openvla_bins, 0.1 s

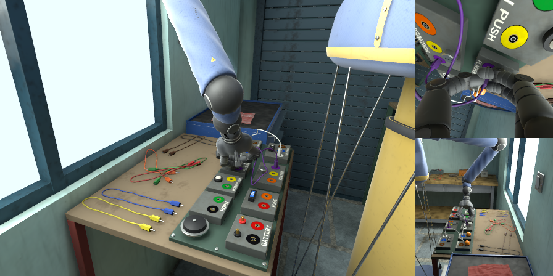R 114 84 871, 24 50 83, -97 17 17, 0, tips 0 -10 158, 15 -3 157, -15 16 161. Base. Camera 453, 1 -93 -36

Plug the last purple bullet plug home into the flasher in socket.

128 128 127 128 128 128 0 128 127 129 128 129 129 128 129 129 128 128 128
